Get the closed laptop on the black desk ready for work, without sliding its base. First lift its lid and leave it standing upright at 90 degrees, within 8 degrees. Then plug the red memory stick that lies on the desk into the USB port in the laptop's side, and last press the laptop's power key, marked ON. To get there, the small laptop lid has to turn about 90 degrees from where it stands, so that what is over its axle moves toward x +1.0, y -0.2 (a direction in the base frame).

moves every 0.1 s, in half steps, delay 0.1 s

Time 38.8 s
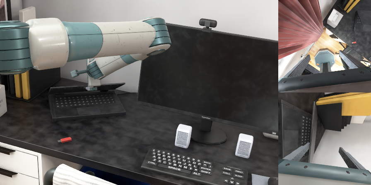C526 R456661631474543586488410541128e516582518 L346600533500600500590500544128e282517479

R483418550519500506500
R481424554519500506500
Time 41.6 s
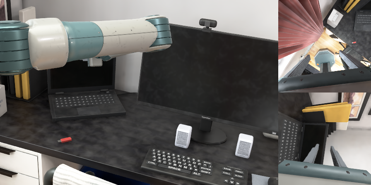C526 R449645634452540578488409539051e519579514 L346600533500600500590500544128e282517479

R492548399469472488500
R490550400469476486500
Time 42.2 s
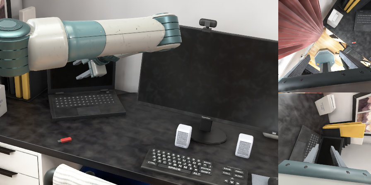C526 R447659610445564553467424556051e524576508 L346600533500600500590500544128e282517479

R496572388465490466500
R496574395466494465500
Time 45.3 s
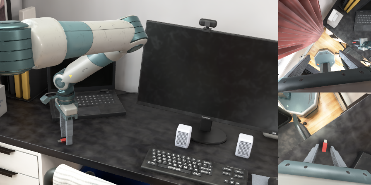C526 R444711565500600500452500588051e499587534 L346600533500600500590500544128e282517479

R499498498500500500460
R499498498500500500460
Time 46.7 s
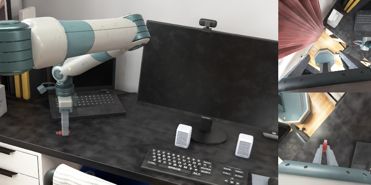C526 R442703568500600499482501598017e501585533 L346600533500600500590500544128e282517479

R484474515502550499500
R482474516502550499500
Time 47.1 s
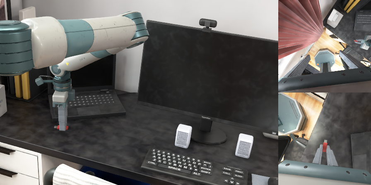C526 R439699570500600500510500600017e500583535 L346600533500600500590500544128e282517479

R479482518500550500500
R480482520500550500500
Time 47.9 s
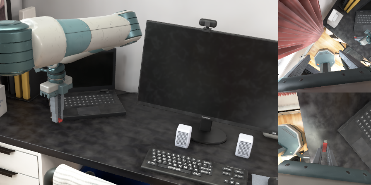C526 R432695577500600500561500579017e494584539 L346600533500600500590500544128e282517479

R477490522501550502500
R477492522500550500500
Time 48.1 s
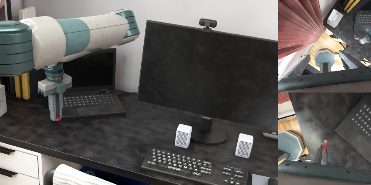C526 R431695579500600500571500570017e492583540 L346600533500600500590500544128e282518479

R477492522500550500500
R475494524500550500500
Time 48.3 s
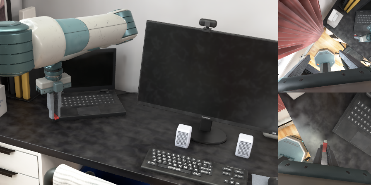C526 R429694582500600500581500559017e490584541 L346600533500600500590500544128e282518479

R476494521500550500500
R477496522500550500500
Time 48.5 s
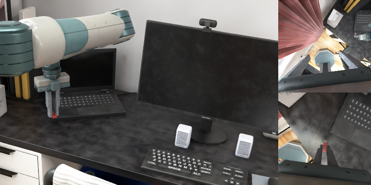C526 R427694584500600500588500547017e489584542 L346600533500600500590500544128e282518479

R476498521502548499500
R477498522502548499500
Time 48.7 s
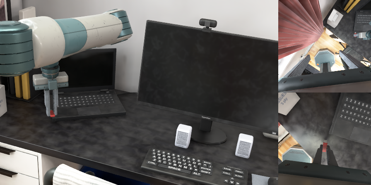C526 R425694585500600500594500535017e486585543 L346600533500600500590500544128e282518479

R477498522503550500500
R477498522501550502500
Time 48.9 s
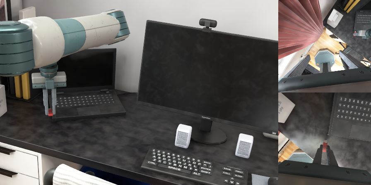C526 R423694587500600500598500522017e484585544 L346600533500600500590500544128e282518479

R477500522501550502500e466504518
R477500522500546500500
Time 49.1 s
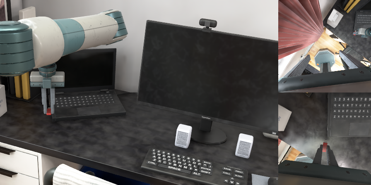C526 R421694589500600500600500507017e483586545 L346600533500600500590500544128e282518479

R482498516500534500500
hold
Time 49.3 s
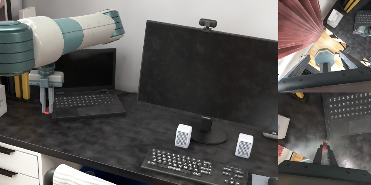C526 R420694591500600500600500496017e480586547 L346600533500600500590500544128e282517479

hold
hold
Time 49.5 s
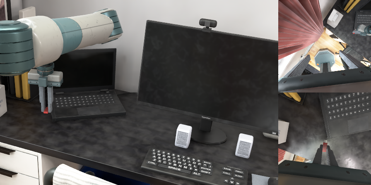C526 R419694592500600500600500493017e480586547 L346600533500600500590500544128e282517479

hold
hold
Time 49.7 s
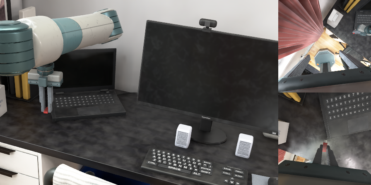C526 R419694592499600500600501492017e480586547 L346600533500600500590500544128e282517479

R492500506500516500500
R485502514500532500500
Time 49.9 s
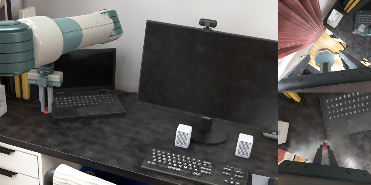C526 R419694592499600500600501491017e480586547 L346600533500600500590500544128e282517479

R480504520500544500500
R478504521502548499500
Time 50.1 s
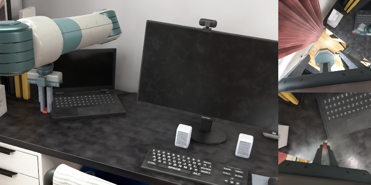C526 R418695593499600500598500480017e477587548 L346600533500600500590500544128e282517479

R477504522502550499500
R477506522502550499500
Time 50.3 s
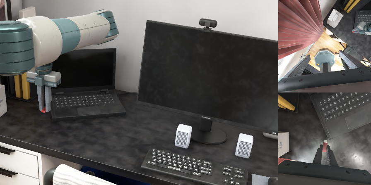C526 R416695595500600500594500466017e475587549 L346600533500600500590500544128e282517479

R478506521502550499500
R478508521501550502500
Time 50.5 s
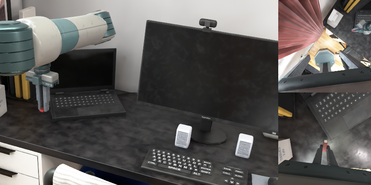C526 R414696597500600500588500453017e472588550 L346600533500600500590500544128e282517479

R478508521501550502500
R480510523501550502500
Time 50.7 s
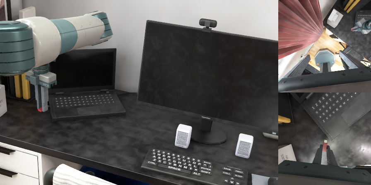C526 R412697599500600500581500441017e470589550 L346600533500600500590500544128e282517479

R478512521500548500500
R480514520502548499500
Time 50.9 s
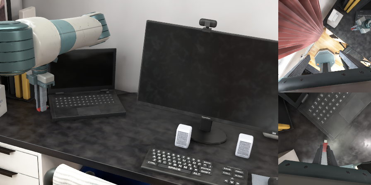C526 R411698601499600500572501431017e468591551 L346600533500600500590500544128e282517479

R482516519502550499500
R483516518502550499500e460514510
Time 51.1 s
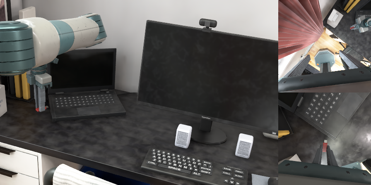C526 R409700603500600500562500422017e465592552 L346600533500600500590500544128e282517479

R485516516501548502500e463514510
R486516515501542502500
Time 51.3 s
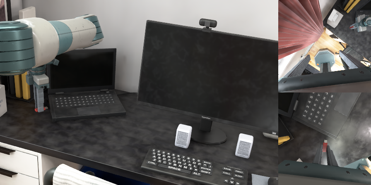C526 R408701605500600500551500414017e462593552 L346600533500600500590500544128e282517479

R488516511500536500500
R492514509500530500500
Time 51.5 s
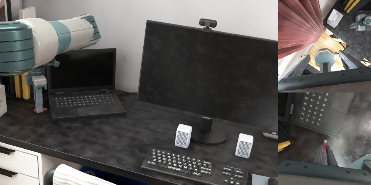C526 R407703606500600500541501409017e461594553 L346600533500600500590500544128e282518479

R492522509502524499500
R494528509502520499500
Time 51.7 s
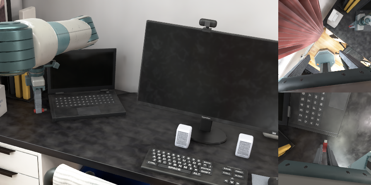C526 R406704607500600500534500406017e459595553 L346600533500600500590500544128e282518479

R499534508
R505532506
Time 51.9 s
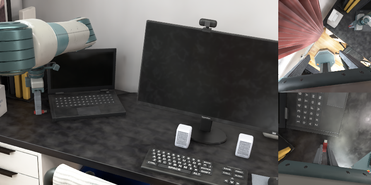C526 R406707608500600501530500404017e457597553 L346600533500600500590500544128e282518479

R514522505
R517512502
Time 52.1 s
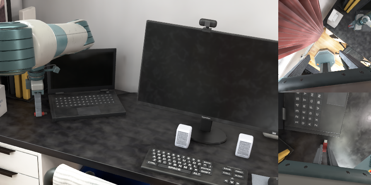C526 R407710608500600501529500404017e456599553 L346600533500600500590500544128e282518479

R514500502
hold
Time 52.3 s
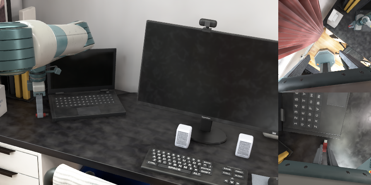C526 R408711609500600501529501404017e456599553 L346600533500600500590500544128e282518479

hold
hold
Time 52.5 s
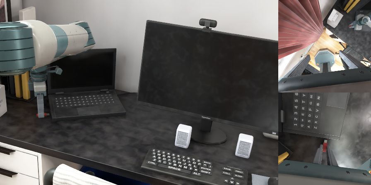C526 R409710609500600501529501404017e457599553 L346600533500600500590500544128e282518479

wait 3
R503498498
R508498497
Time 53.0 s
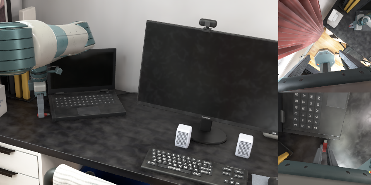C526 R409710609500600501529501404017e457599553 L346600533500600500590500544128e282518479

R510498497
R512496499
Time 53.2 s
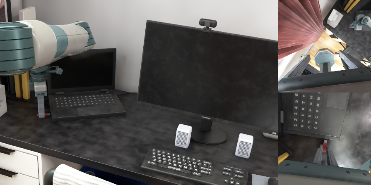C526 R410711609500600501529501404017e457599552 L346600533500600500590500544128e282518479

R512496499
R510496500
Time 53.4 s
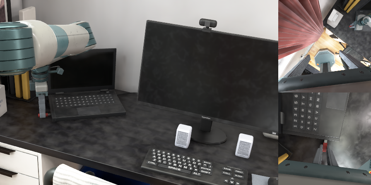C526 R411710609500600501529501404017e458599552 L346600533500600500590500544128e282518479

hold
R506498498500500500500
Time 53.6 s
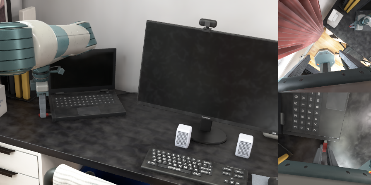C526 R411710609500600501529501404017e458599552 L346600533500600500590500544128e282518479

hold
hold
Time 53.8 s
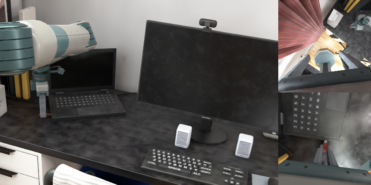C526 R411710609499600501529501404017e458599552 L346600533500600500590500544128e282518479

hold
R500498497
R496498495
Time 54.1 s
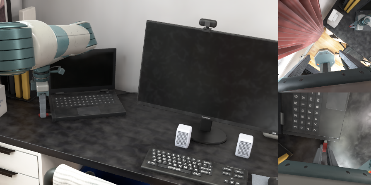C526 R411710609499600501529501404017e458599552 L346600533500600500590500544128e282518479

R499498496
R500498497
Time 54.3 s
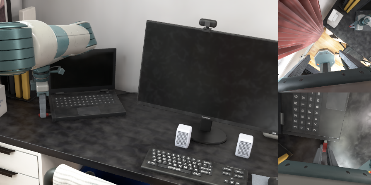C526 R411711609500600501529501404017e458599552 L346600533500600500590500544128e282518479

R503498498
R504498499
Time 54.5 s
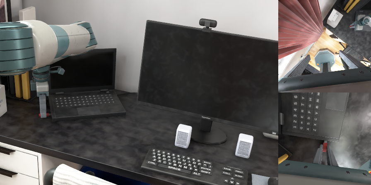C526 R411711609500600501529501404017e458599552 L346600533500600500590500544128e282518479

hold
hold
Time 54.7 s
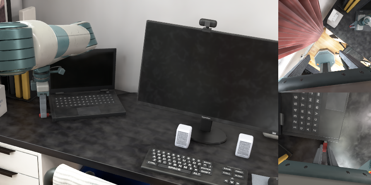C526 R411711609500600501529501404017e458599552 L346600533500600500590500544128e282518479

hold
R507498500
R511498502
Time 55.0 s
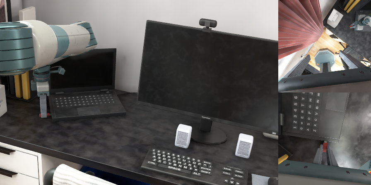C526 R411711609500600501529501404017e458599552 L346600533500600500590500544128e282518479

R516498501
R516498501
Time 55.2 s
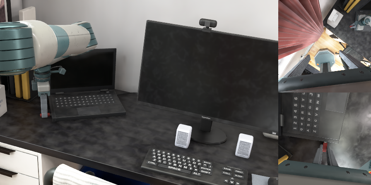C526 R413711610500600501529501404017e459599552 L346600533500600500590500544128e282518479

hold
hold
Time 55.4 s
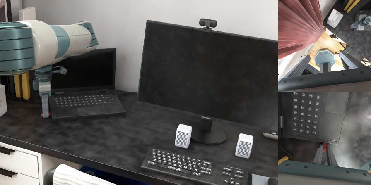C526 R413711610500600501529501404017e460599552 L346600533500600500590500544128e282518479

R504498499
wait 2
R504498499500500500522
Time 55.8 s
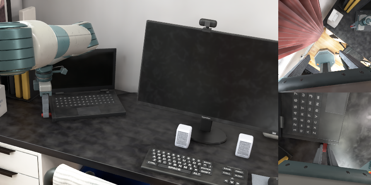C526 R413711610499600500529501404017e460599552 L346600533500600500590500544128e282518479

hold
hold
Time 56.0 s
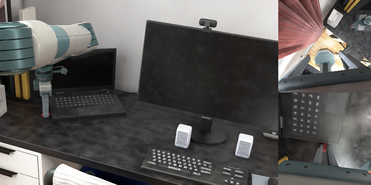C526 R414711610500600500529500404036e460599552 L346600533500600500590500544128e282518479

hold
R498492497502500499500
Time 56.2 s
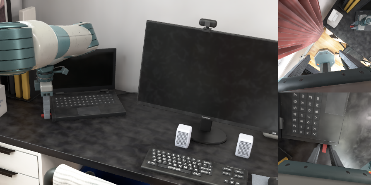C526 R415711610499600500529500404039e460599552 L347600533500600500590500544128e282518479

R498476497
R500458497
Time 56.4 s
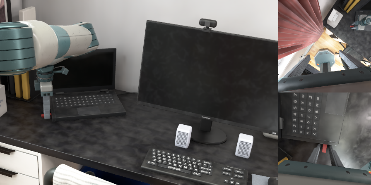C526 R414710610500600500529501404039e460599552 L346600533500600500590500544128e282518479

R512434506505496496500
R525420516509490496500
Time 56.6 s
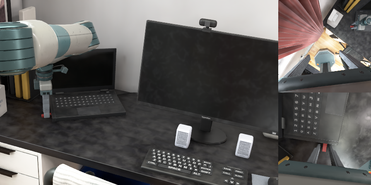C526 R414707610500600501529501404039e462596552 L346600533500600500590500544128e282518479

R544418532517480490500
R562426546525474486461
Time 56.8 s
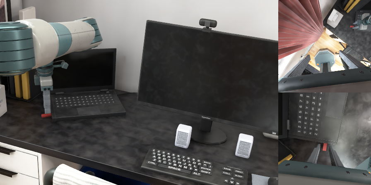C526 R416701612501600504532503405039e466592552 L346600533500600500590500544128e282518479

R574440555527468482500
R583448560528468481500e536466491
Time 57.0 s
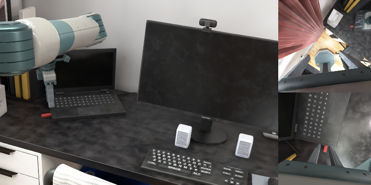C526 R421695616505599511539508408006e470588551 L346600533500600500590500544128e282518479

R586456565529466478500
R588462567530468477500
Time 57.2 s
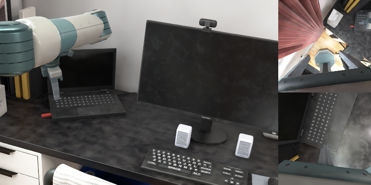C526 R428692621508598519548513413000e473586550 L346600533500600500590500544128e282517479

R589468566529468476500
R588470567528468474500
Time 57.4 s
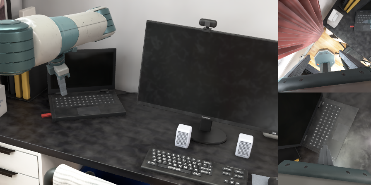C526 R435689627512595528557517419000e476584549 L346600533500600500590500544128e282517479

R589472568527468472500
R589474568527470470500
